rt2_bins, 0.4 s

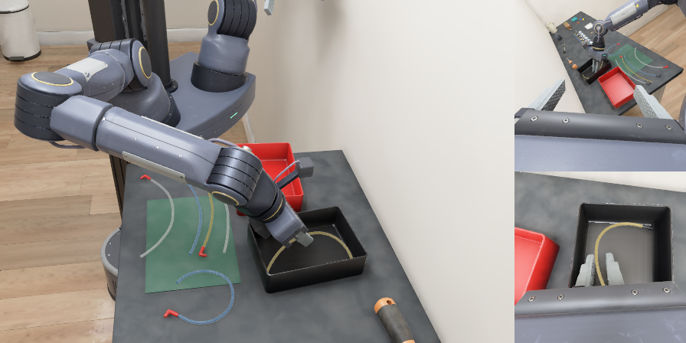R 590 -269 29, 29 53 -80, 87 -49 0, 18. L 366 14 330, 40 -79 -47, -89 -21 -41, 110. Camera 855 -821 651, -44 65 -62, 81 58 4

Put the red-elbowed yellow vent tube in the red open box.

0 126 124 149 128 128 128 214 128 128 128 128 128 128 0
